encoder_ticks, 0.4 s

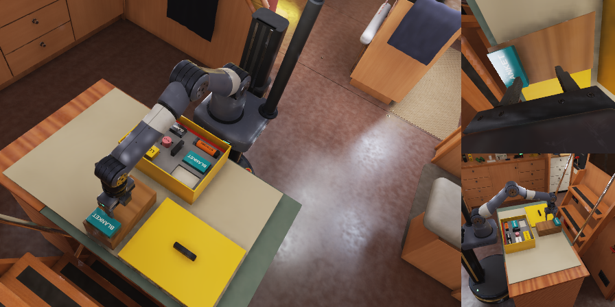R joints 3 60 45 0 75 87, 674 -32 150, -2 0 -100, -100 -1 2, 68. Torso joints 553. Base. Camera 985 354 1191, -56 -16 -81, -52 83 19
2083,2734,2565,2048,2902,3034,68,553,0,0,2048

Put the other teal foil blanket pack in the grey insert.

2094,2887,2274,2047,3035,3022,68,553,0,0,2048
